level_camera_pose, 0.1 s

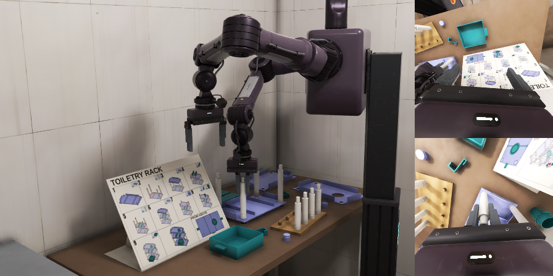R 119 554 1699, 0 100 0, -97 0 22, 21. L -12 332 1493, 0 100 0, -86 0 -51, 110. Base. Camera 685, -1 20 98, 100 3 0
R530638675500600500403500522021 L497583623500600500414500449110 B500500500

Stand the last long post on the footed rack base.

R530640675500600499403500522001
